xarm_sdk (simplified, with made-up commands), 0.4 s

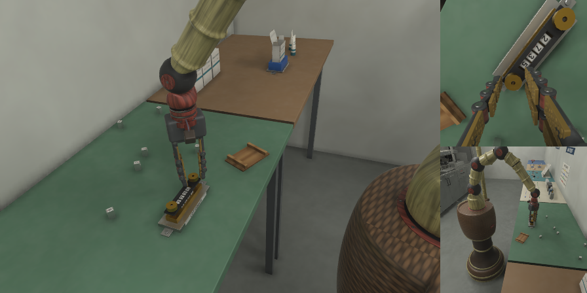R 571 182 70, 0 0 -100, 47 88 0, 37. Base. Camera 5 574 618, 62 -54 -57, -69 -72 -7
arm.set_servo_cartesian([570.7, 182.1, 69.8, 179.9, -0.2, 151.8])
arm.set_gripper_position(241)
base.move(0.0, 0.0, 0.0)

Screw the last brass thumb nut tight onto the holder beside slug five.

arm.set_servo_cartesian([571.3, 182.2, 70.2, 179.9, 0.2, 208.7])
base.move(0.0, -0.1, 0.0)
